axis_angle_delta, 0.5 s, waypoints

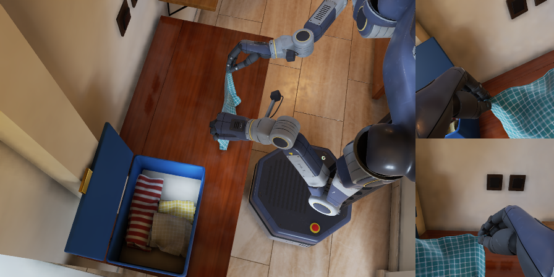R 454 -102 210, 50 55 -66, 86 -26 43, 0, tips 17 48 124, 22 59 125, 4 50 127, -13 47 122, -28 49 109. L 451 101 209, 34 -20 -92, -94 -7 -33, 0, tips 13 -42 125, 21 -51 126, 4 -49 126, -12 -47 122, -28 -49 109. Base. Camera 401 558 1233, 7 -37 -93, -97 -23 2

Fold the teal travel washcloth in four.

right position: 4.5 -0.1 -3.4; rotation: -0.46 0.73 0.51 1.3; thumb: 0.2 2.8 -1.5; index: -0.2 -1.5 -0.6; middle: 0.1 -1.2 -0.7; ring: 0.0 0.1 0.0; little: 0.0 0.1 0.0
left position: 4.5 0.1 -3.5; rotation: -0.01 -0.88 0.47 0.2; thumb: 0.6 -3.3 -1.7; index: -0.2 1.8 -0.9; middle: 0.1 1.0 -0.5; ring: 0.0 -0.1 0.0; little: 0.0 -0.1 0.0
base: 0.0 0.0 0.0
